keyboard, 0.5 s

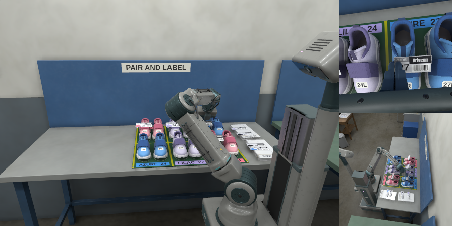R 206 493 1212, -12 86 50, 99 7 11, 1. Base. Camera 585, 0 34 94, 100 -1 0

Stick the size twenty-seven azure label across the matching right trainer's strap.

> f1 z6
